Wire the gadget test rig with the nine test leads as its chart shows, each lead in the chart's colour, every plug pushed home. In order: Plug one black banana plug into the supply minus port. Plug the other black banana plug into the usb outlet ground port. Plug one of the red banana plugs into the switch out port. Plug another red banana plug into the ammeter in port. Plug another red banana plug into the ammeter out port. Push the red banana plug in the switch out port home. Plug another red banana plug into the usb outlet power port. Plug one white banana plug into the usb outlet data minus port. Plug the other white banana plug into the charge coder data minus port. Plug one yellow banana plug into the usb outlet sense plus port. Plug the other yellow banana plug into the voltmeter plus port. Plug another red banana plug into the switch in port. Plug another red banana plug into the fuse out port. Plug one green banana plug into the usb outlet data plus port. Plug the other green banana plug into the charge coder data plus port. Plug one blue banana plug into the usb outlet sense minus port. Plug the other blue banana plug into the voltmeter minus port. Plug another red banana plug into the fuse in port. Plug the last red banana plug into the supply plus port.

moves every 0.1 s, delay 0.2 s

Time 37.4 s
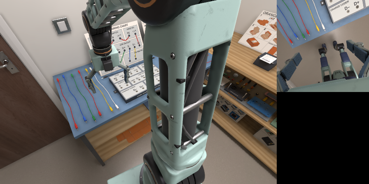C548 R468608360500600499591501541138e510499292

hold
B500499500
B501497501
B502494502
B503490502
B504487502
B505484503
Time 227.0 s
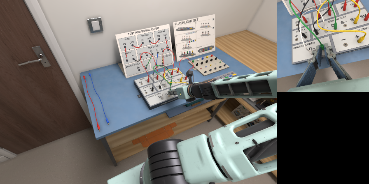C548 R549646386471574560591503541010e589530285

hold
R500501500501500500500
R500502500502501500500
R500504500503501499500
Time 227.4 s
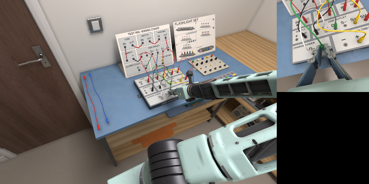C548 R549646386471574560591503541010e589530285

R500506500
R501507500
R500509500
R500511500
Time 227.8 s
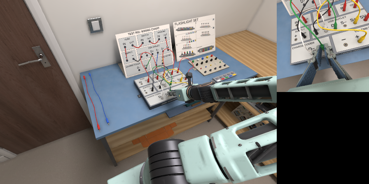C548 R549648386472573563592501540010e592534284

R501512499498500499500
R501512499
R501512499
hold
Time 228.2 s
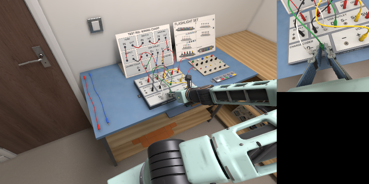C548 R549651386472572563591500541010e595538286

hold
R501504499
R500502499
R500501499
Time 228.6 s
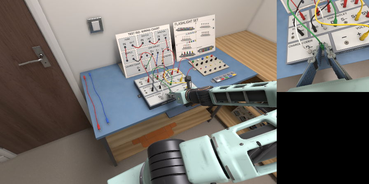C548 R549652386472572563591500541010e596539286

R500500499498501500510
hold
hold
hold
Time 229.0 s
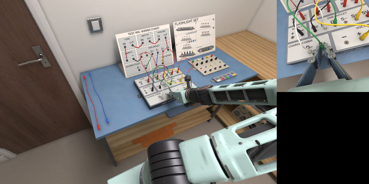C548 R549652386472573562592501540010e594537286

R501499500
R502494498
R502488496
R502475494
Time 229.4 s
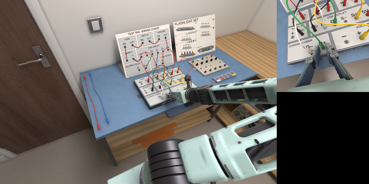C548 R549652385472574562592501540021e594537287

R503462493
R503449493500499499500
R502440495500497498500
R500438498500495497500e446458477
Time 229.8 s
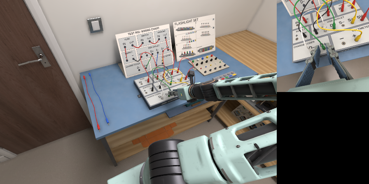C548 R550641383473574562592501539021e587527280

R497441503500493496497
R490450513500489494500
R483462522500486491500
R475476531501482488500
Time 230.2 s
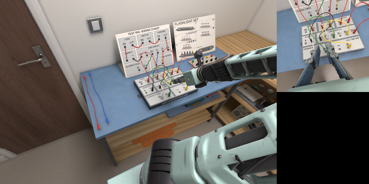C548 R551617382473575560590497544021e563508271

R468487535501478485500
R465494534502474482500
R463497532503471479500
R464499528504470477500
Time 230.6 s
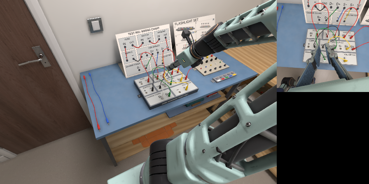C548 R542603392472580554575484564018e553503281

R463501526504470476500
R463504524505470477500
R462506524507469477500
R462509524509469477500
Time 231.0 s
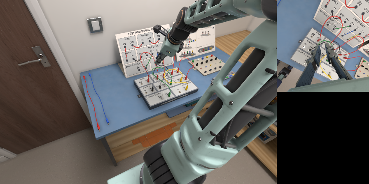C548 R524602407479587544525461589018e548504296

R458511524510469478500
R455515524510469479500
R452520524511469479500
R449524523512470481500
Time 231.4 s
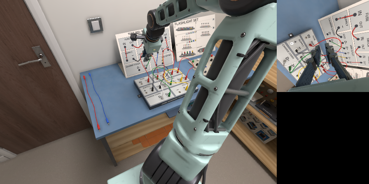C548 R507607417488588547468452582018e542507309

R446527520512471483500
R443529517512472484500
R440529514513473485500e457515524
R440529510513474486500
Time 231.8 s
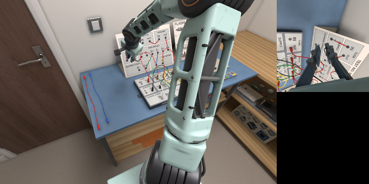C548 R485617427490582556423458548018e530513324

R441530507512476488500
R441529503511478489500
R441529500511479490500
R442528497511480492500
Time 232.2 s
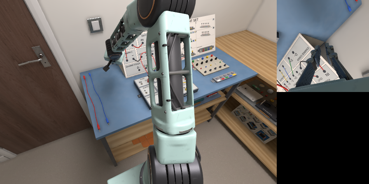C548 R459630433483574566404472507018e511520334

R443528494510481493500
R448525494510483493500
R453523494510485494500
R466517496507489496500
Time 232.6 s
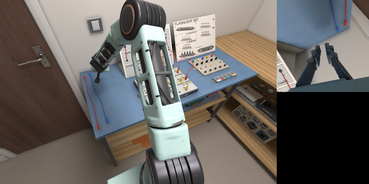C548 R433642432473566570404488474018e501534343

R479511498504493498500
R491506499502497499500
hold
hold
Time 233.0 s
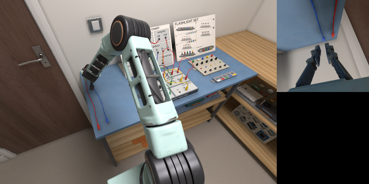C548 R418649430466561572409499458018e494543348

hold
hold
hold
hold
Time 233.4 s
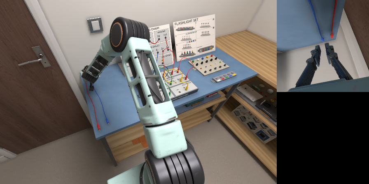C548 R417650430465560572410500456018e494544348

hold
R498504505
R494508511e498513506
R490513520
R487517526
R487519526
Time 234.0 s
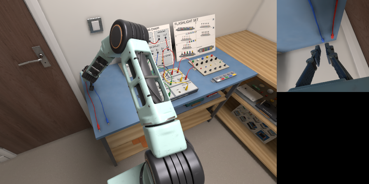C548 R416652432465560572410500456018e493547350

R490519523
R493515516
R496511508
R499506503
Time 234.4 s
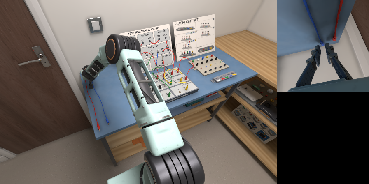C548 R411660443465561572410500456018e487559352

R500503502
hold
hold
R501503501500501500491
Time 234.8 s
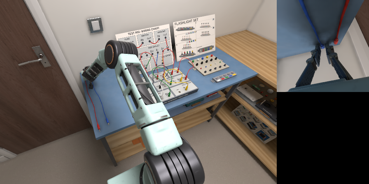C548 R409663445465560572410500456018e485563353

R501503501500501500491
R500503500500500500484
R500502500
hold
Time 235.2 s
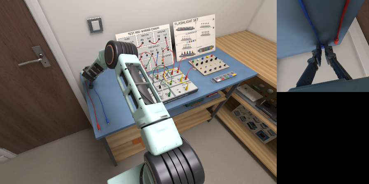C548 R409663446465560572410500457012e485563353

hold
R500497500
R502490499499501500500
R510479498498503503500
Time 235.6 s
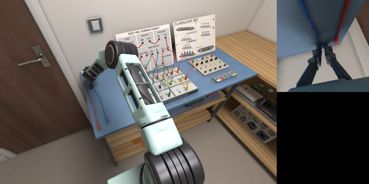C548 R409663446465560572410500457010e486563353

R521472495495506507500
R536469492492511512500
R549469489489515516500
R557469487488518519500
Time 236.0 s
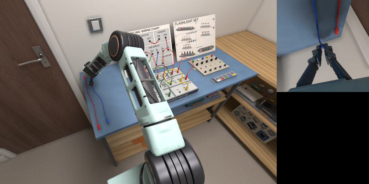C548 R416653444466561572407491463010e490555352

R560471486487519520500
R561471486487520521500
R561471486486520520500
R562471486486520520500
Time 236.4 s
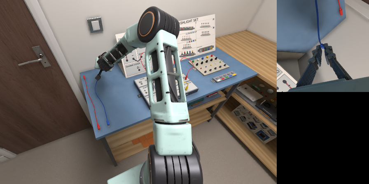C548 R441640438467563570409460493010e514539350

R562471486487521520500
R560471486487521519500
R559472486487521519500
R553475488489518517500
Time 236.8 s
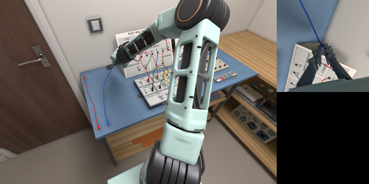C548 R467627432468567567429437529010e536526338

R546480490490516514500
R544481490490516513500
R550475488490519516500e464472465
R559472486489522518500e476479468
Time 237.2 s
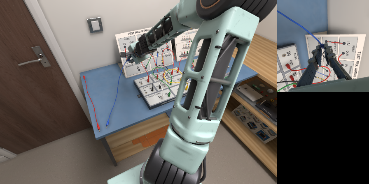C548 R490617427469570564457429556010e540513321

R564477485487523518500e488487475
R563483485487524518500
R565492485487525519500
R566499486487525519500
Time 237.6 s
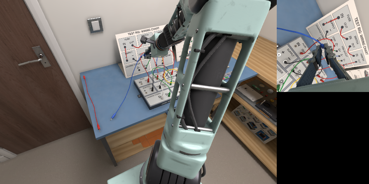C548 R512607422470572563492433573010e529504307

R567505486487526519500
R565510486487526518500
R559518486488526518500
R551528488488527518500
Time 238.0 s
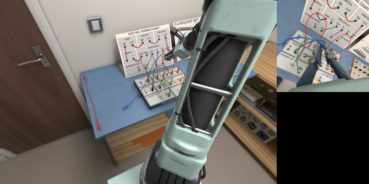C548 R545606415472576559544456578010e533504306

R537541493489526517500
R524551496489525515500
R511554501491521512500e519521526
R503551504494515509500
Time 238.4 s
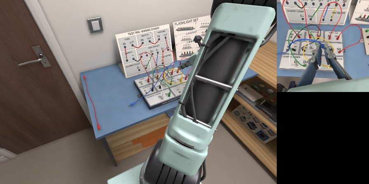C548 R563617411473578556577482561010e542509314

R499542508497509505500
R496532510499504501500
R495522508
R496513505500500500500
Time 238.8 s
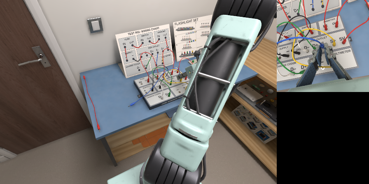C548 R566641413475580554591501542010e549519325

R499505502
hold
hold
hold
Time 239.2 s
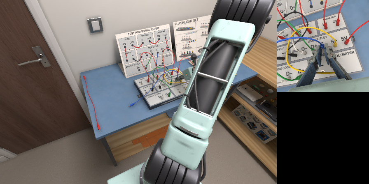C548 R565646415475580554591501541010e551523329

hold
R500499501
hold
hold
hold
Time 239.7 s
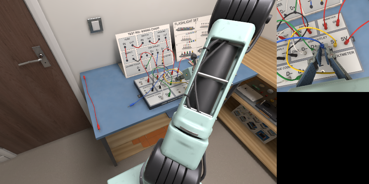C548 R565646415475580554591501541010e551523329

hold
R500501500
R501503501499500501500
R501505501
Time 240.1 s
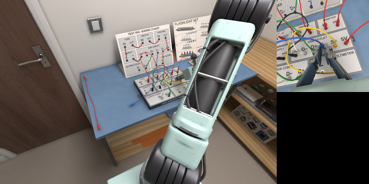C548 R565646415475580554591501541010e551523329

R501507501499500500500
R501509500
R500511499
R500511499499500500500
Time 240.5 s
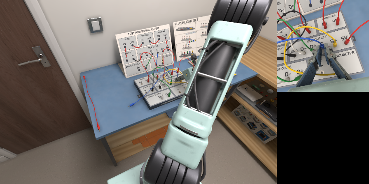C548 R565648416474581553591502541010e551524330

R500514499498500500500
R500514499
R500515499498500499500
R500512499
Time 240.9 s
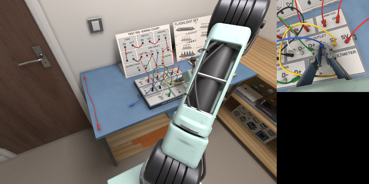C548 R565651416474581553591502541010e552527332

hold
hold
hold
hold
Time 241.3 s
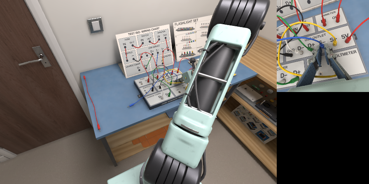C548 R566653416475581553591501541010e553527333

R500507499
R500503499
R500501499
R500500499498500500510
hold
